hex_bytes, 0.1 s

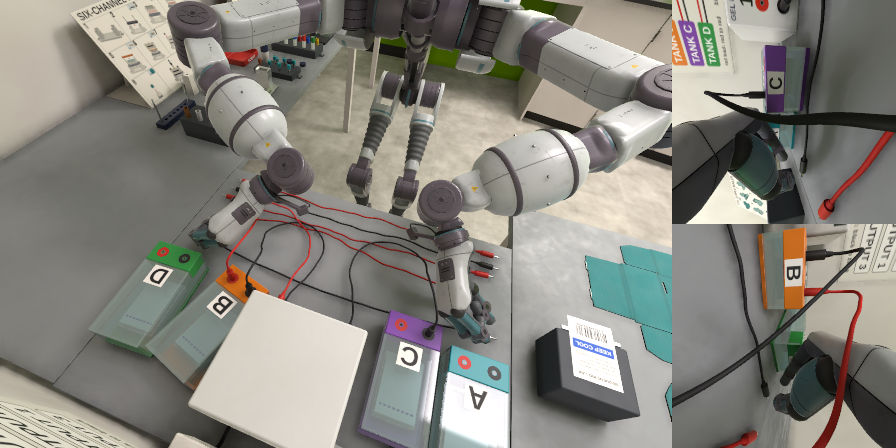R -276 587 435, -78 57 27, -37 -6 -93, 6, tips 22 40 153, 23 78 155, 9 54 92. L 313 586 222, 71 57 -41, 46 7 89, 9, tips 22 -37 153, 23 -79 154, 9 -54 93. Base. Camera 632, 3 78 62, 100 -4 0

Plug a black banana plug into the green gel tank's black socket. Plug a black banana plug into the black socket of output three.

8477F7830800800800F7180081D7FE8017F17FD80080080083B81183780B803828EAE80080080080080080080D80080B800800800
